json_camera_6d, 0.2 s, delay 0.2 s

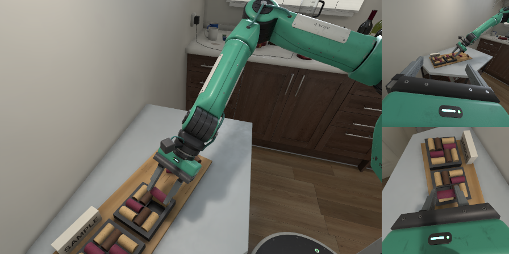R -82 172 529, -50 85 14, -81 -52 27, 46. L 103 291 60, -56 -44 71, 83 -22 52, 110. Base. Camera 554, 4 -78 -63
{"right": {"position": [-0.082, 0.172, 0.529], "rotation": [-0.300, -0.024, -0.953, -0.809, -0.523, 0.268], "gripper": 0.046}, "left": {"position": [0.103, 0.291, 0.060], "rotation": [0.068, -0.872, -0.484, 0.826, -0.223, 0.518], "gripper": 0.110}, "base": [0.000, 0.000, 0.000]}

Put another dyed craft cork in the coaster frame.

{"right": {"position": [-0.084, 0.174, 0.527], "rotation": [-0.257, -0.009, -0.966, -0.836, -0.499, 0.226], "gripper": 0.038}, "left": {"position": [0.103, 0.291, 0.061], "rotation": [0.069, -0.873, -0.483, 0.826, -0.221, 0.519], "gripper": 0.110}, "base": [0.000, 0.000, 0.000]}
